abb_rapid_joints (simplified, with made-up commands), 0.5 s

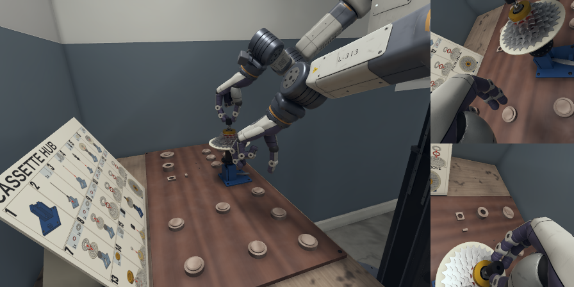R joints 45 8 -68 92 7 -102 87, 539 14 1047, 1 1 -100, 91 -41 1, 12, tips 13 32 124, 24 60 126, 6 58 125, -9 41 59, -21 40 54. L joints 44 55 -84 112 22 -45 54, 462 177 963, 0 0 -100, -91 42 0, 61, tips 15 -8 124, 24 -85 125, 6 -85 125, -10 -40 66, -21 -39 60. Torso joints 922. Base. Camera 488 693 1210, 13 -93 -34, -99 -13 -5
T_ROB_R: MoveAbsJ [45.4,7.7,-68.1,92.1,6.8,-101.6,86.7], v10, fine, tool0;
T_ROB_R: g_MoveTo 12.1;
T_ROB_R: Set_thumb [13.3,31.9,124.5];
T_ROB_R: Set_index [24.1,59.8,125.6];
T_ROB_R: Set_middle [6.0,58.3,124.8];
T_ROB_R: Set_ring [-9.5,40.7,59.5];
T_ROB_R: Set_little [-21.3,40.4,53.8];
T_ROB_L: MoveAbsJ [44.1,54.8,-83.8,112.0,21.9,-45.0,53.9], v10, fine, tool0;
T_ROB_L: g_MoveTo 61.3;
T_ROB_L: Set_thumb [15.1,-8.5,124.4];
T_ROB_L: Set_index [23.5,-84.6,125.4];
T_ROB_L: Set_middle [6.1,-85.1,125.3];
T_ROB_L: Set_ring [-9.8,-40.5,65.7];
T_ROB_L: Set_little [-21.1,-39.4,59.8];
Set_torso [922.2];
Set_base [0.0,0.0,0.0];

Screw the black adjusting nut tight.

T_ROB_R: MoveAbsJ [44.7,2.0,-65.8,85.9,3.3,-109.7,95.1], v50, fine, tool0;
T_ROB_R: g_MoveTo 0.0;
T_ROB_R: Set_thumb [16.4,38.0,123.3];
T_ROB_R: Set_index [23.2,55.9,124.4];
T_ROB_R: Set_middle [6.0,56.8,124.3];
T_ROB_R: Set_ring [-10.0,41.3,58.9];
T_ROB_R: Set_little [-20.8,40.4,54.4];
T_ROB_L: MoveAbsJ [44.1,54.9,-83.8,111.9,22.0,-44.9,53.9], v10, fine, tool0;
T_ROB_L: g_MoveTo 61.7;
T_ROB_L: Set_thumb [15.2,-7.9,124.4];
T_ROB_L: Set_index [23.5,-84.8,125.4];
T_ROB_L: Set_middle [6.0,-84.9,125.6];
T_ROB_L: Set_ring [-9.9,-40.5,65.0];
T_ROB_L: Set_little [-20.8,-39.5,60.0];
Set_base [0.0,-0.1,0.0];
